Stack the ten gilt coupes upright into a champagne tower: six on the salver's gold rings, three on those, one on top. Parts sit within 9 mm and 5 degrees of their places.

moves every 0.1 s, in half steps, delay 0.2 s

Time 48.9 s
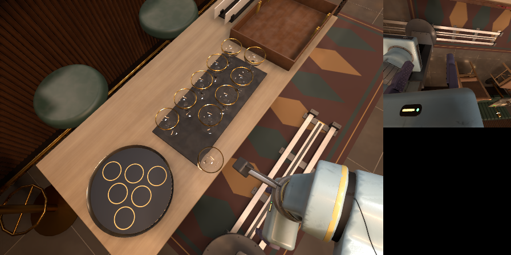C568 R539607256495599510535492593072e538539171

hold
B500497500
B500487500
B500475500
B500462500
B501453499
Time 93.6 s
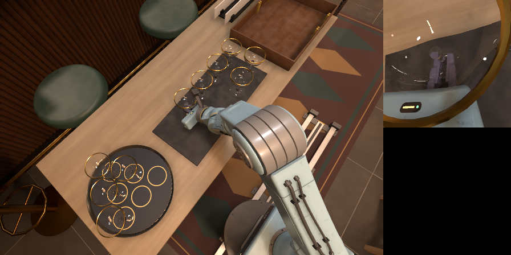C568 R488675347436551557567500574009e531579277

R501476498
R500452496
R494444483
R485454466500498500500
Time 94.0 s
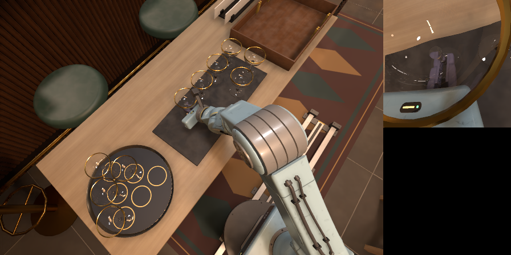C568 R488671347436551557567500574009e532575275

R474468440500492500500
R468478421500486500500
R461490408500478500500
R460494403500474500500e501480470
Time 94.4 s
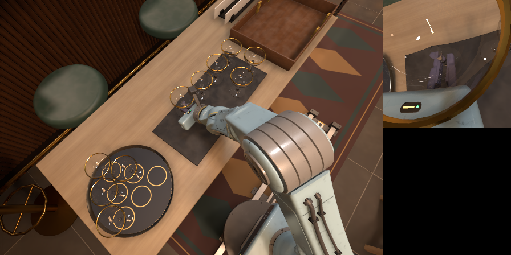C568 R484663337434551555564500577009e533567266

R458496400499474502500e500482472
R457498400500474500500e496486473
R457500400500474500500
R459498400500474500500
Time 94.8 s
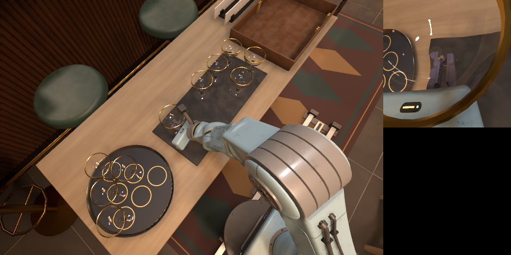C568 R475661316425551542549500587009e532564259

R460498399500474500500
R461500401500474500500
R459500400499474502500
R458500400499474502500
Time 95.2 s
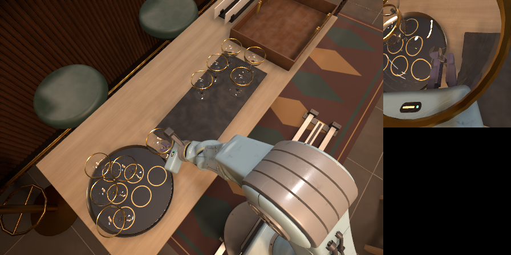C568 R466661294418551527531499595009e529561253

R459504402500476500500
R455510405498480499500
R451520421500488500500
R450528435e455522478
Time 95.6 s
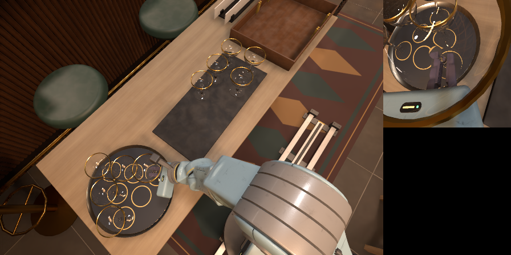C568 R457662273415551511513500599009e524561246

R454530454500498500500
R466526472
R482514486
R495504496
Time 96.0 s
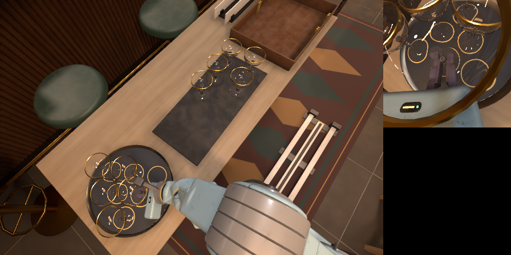C568 R446668260414551508509500600009e515566242

hold
hold
R500510500
R500520500
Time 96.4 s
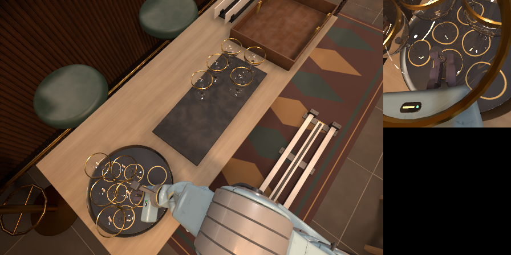C568 R445669259414551508509500600009e514567242

R498524499
R500518500
R500516500
R500514500
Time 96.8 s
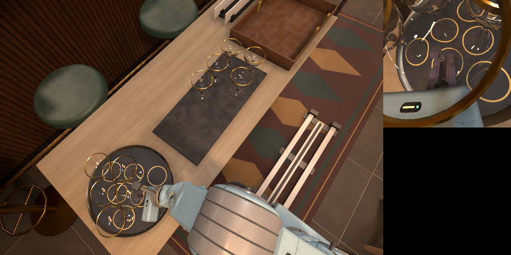C568 R444673259414551508509500600009e511570243

R500510500
R500506500
hold
R500500500500500500518
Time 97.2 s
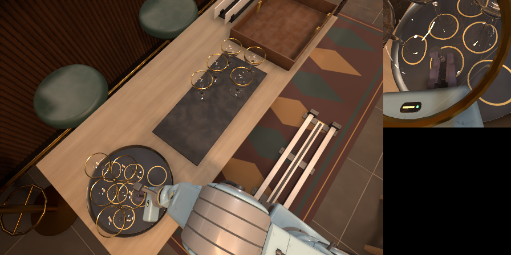C568 R444676259414551508509500600009e510572244

hold
hold
hold
hold
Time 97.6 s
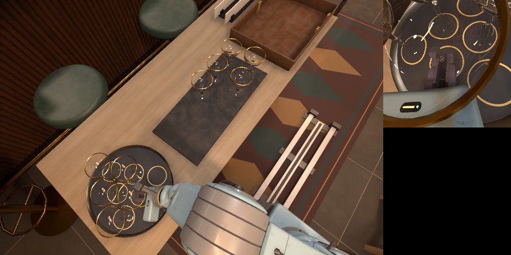C568 R444676259414551508509500600022e510572244

hold
R516496502
R535492505
R555480502
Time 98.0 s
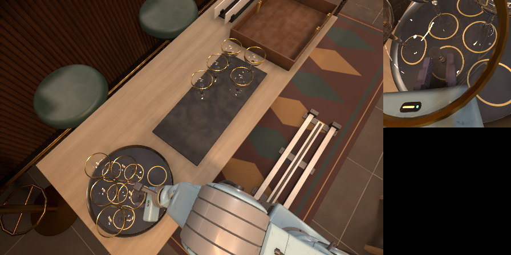C568 R445676259414551508509500600027e510572244

R566472502
R574466514500502500500
R569466533500504500500
R564466555500508500500
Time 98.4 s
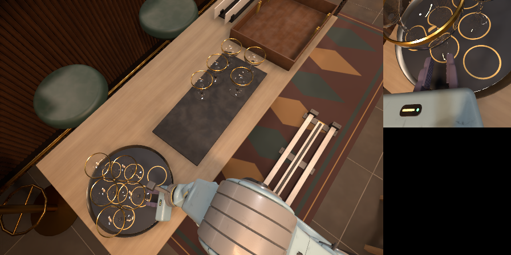C568 R459670261414551508510500600027e518565245

R561466575500514500500
R558466587500520500500
R553468589500526500500
R552470591500528500500
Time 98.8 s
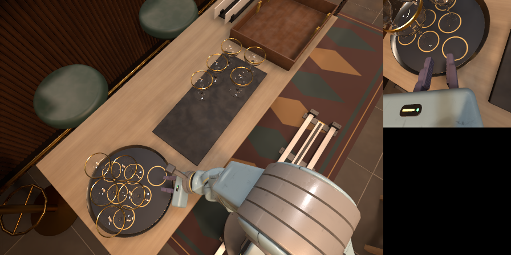C568 R473663275416551517519500598027e530559249

R554468594500528500500
R552470591500528500500e544484509
R552470591500528500500
R552470593500528500500
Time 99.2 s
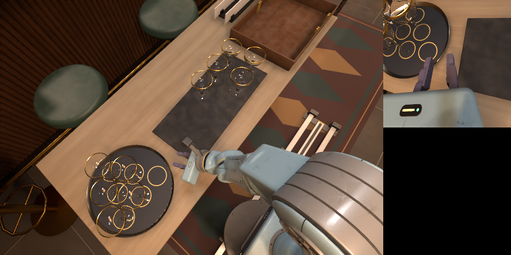C568 R485656295421551534539500592027e540555250

R552470593500528500500
R554470592500528500500
R554470592500528500500
R554472594500528500500
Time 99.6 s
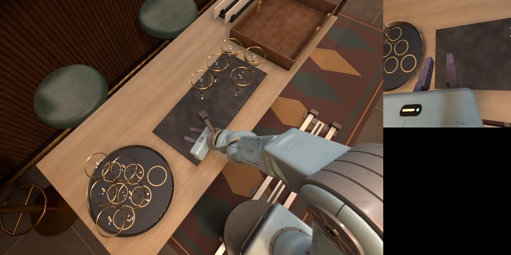C568 R497649315429551549557500582027e546553252

R554476594500528500500
R554482592500524500500
R549490588503520499500
R542506579503514499500
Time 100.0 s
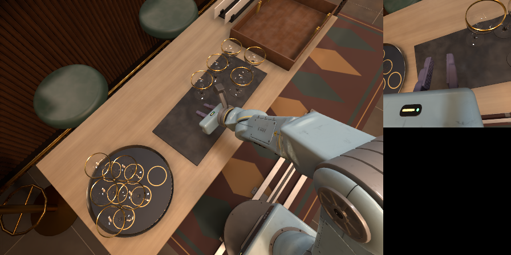C568 R508644336440551562572501569027e549553255

R530518561500508500500
R517514534
hold
hold
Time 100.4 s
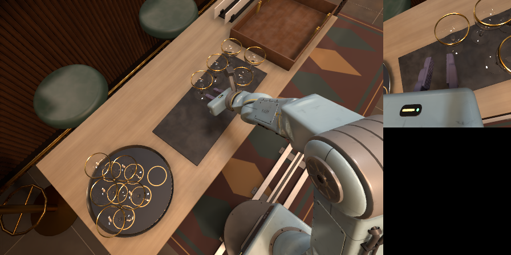C568 R515646348445551566577500564027e549557262

hold
R500502500
R500516504
R501542513
R501566524e482542551
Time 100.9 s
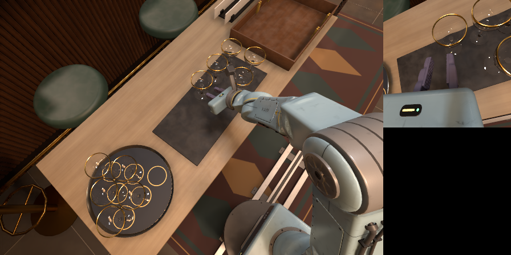C568 R515647349445551566577500564027e549558264

R501584530e477558564
R494584536e473564563
R482572540
R475552542
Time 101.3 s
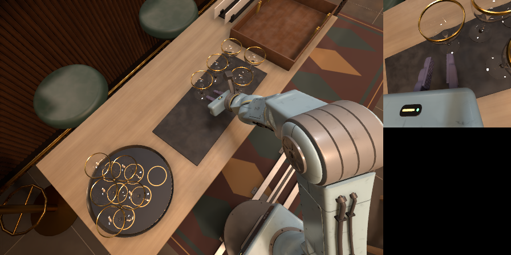C568 R516662354445551566577500564027e544570276

R469538542
R467524534
R469516529
R477510521
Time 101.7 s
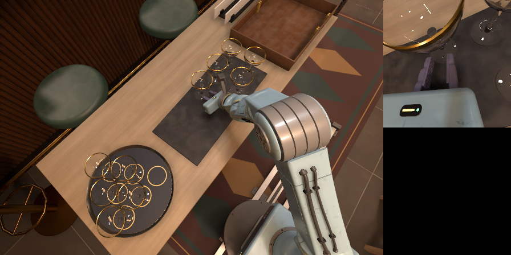C568 R510673363445551566577500564027e539580284

R482504514
R488502508
R494500504
hold
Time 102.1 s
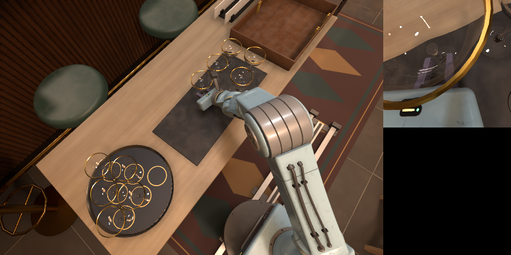C568 R505674368445551566577500564027e537583285

R500500500
R500500500500500500473
hold
hold
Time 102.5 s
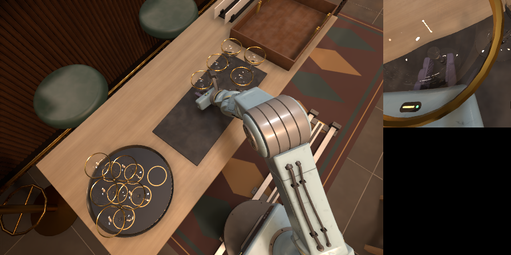C568 R504675368445551566577500564027e537584285

hold
hold
hold
hold
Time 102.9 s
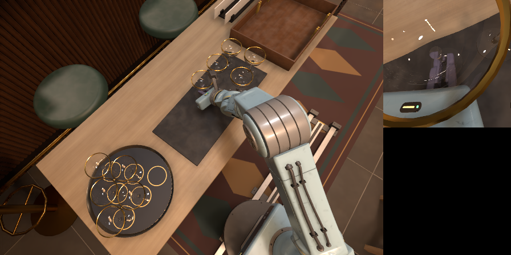C568 R504675368445551566577500564009e537584285

hold
R501476498
R498452493
R488444476500498500500
R475456454500494500500
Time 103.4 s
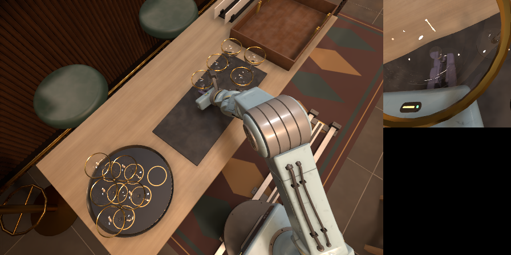C568 R504671368445551566577500564008e538580283

R461472429500486500500
R451482410500478500500
R446492402500474500500
R446498397500474500500
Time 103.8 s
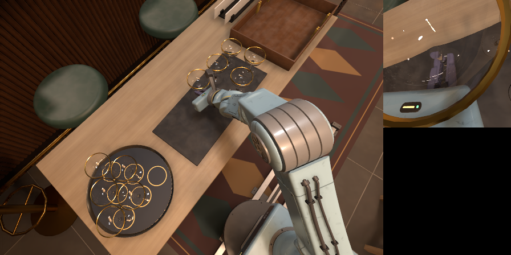C568 R498663356440551562572500569008e537571274

R446500397500474500500e495478470
R447500400500474500500
R447500398499474502500
R446502397499472502500
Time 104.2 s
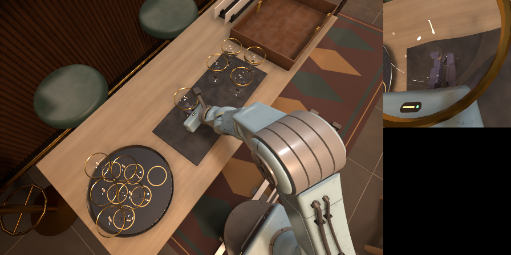C568 R486662334430551550557500582008e535567267

R447502398500472500500
R447504398500474500500
R448504396500476500500
R450506397500478500500
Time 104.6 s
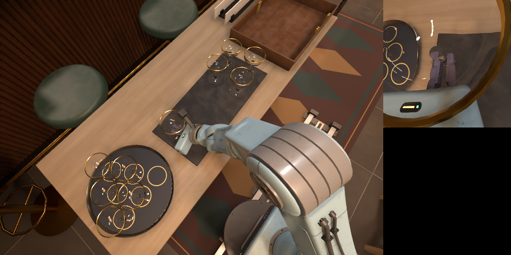C568 R475663311421551534540500592008e531564260

R453512405500484500500
R457518412498490499500
R467524429
R480524452
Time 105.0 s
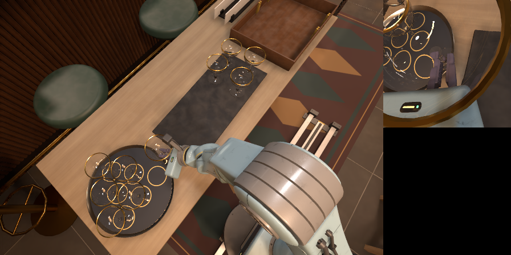C568 R464665290417551523526500596008e525564252

R490516475
hold
hold
hold
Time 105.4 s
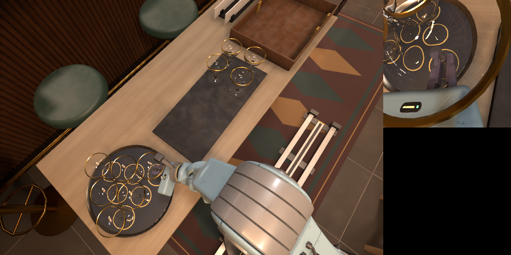C568 R460669281417551522526500597008e520566250

R497508492
R494518487
R494522487502500501500e484516507
R497520490e486516508
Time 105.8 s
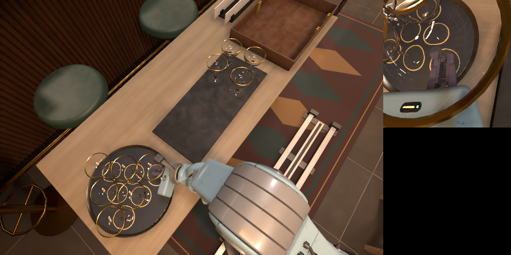C568 R459671279417551522526500597008e518567249

R500516496
R499514497
R500512500
R500508500
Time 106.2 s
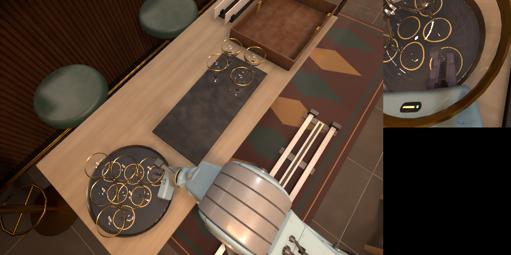C568 R458675278417551522526500597008e515570251

hold
R500500500500500500519
hold
hold
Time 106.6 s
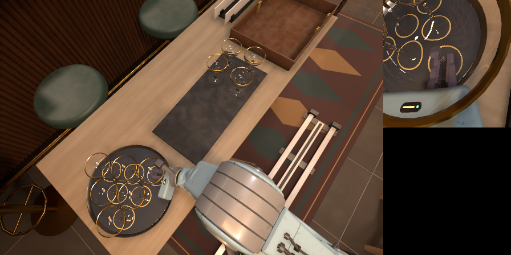C568 R458676278417551522526500597009e515571251

hold
hold
hold
R515496499
R535490499
